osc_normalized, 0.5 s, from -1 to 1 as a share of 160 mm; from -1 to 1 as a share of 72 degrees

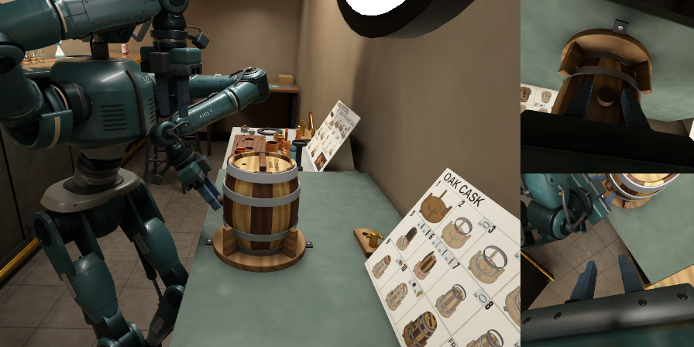R 372 -111 378, 0 1 -100, 99 12 0, 34. L 383 16 128, 50 29 -81, -51 86 -1, 44. Base. Camera 881 -670 531, -45 82 -36, 87 49 4

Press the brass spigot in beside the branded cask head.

[0.000, 0.000, 0.000, 0.000, 0.000, 0.000, 0.38, -0.066, -0.039, 0.282, -0.068, 0.121, 0.000, 0.20, 0.000, 0.000, 0.000]
